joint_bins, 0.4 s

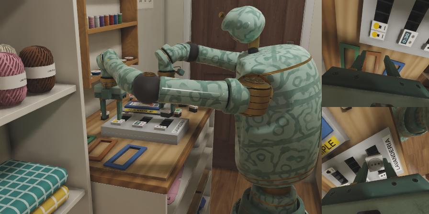R joints 113 10 -86 99 139 -116 52, 440 22 113, -2 0 -100, -97 24 2, 43. L joints 110 25 -87 71 134 -120 -3, 619 159 107, 0 1 -100, -100 0 0, 53. Torso joints 211. Base. Camera 74 1246 532, 29 -91 -31, -95 -30 0

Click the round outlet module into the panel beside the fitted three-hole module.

121 100 133 103 122 121 94 76 128 128 128 128 128 128 128 122 128 128 128 128
